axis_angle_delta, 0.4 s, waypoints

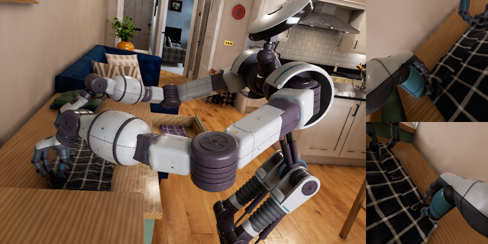R 908 -167 874, 1 1 -100, 86 51 2, 30, tips 22 34 153, 30 84 155, 5 84 155. L 899 166 869, -1 0 -100, -92 40 1, 30, tips 21 -32 153, 30 -83 155, 7 -81 155. Base. Camera 659 1044 1436, -20 -91 -35, -98 16 15

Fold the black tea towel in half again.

right position: 0.0 0.0 0.0; gripper: 4.6; thumb: 0.0 -0.9 0.0; index: -0.1 0.7 -0.1; middle: 0.1 0.7 0.0
left position: 0.0 0.0 0.0; gripper: 4.5; thumb: 0.0 0.7 0.0; index: 0.0 -0.8 -0.1; middle: -0.1 -1.0 -0.1
base: 0.0 0.0 0.0
